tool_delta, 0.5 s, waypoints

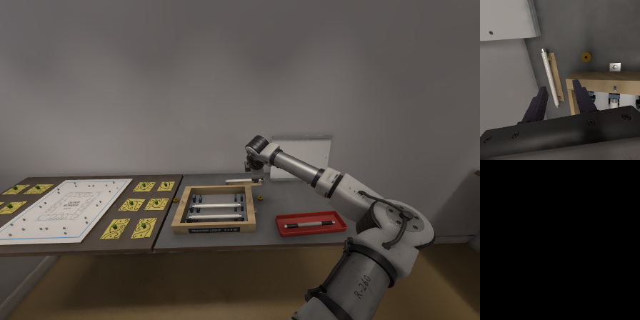R 68 448 569, 4 88 47, 8 47 -88, 44. Base. Camera 590, 0 54 84, 100 0 0

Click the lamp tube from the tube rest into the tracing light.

R424442515495491503500 B500500500
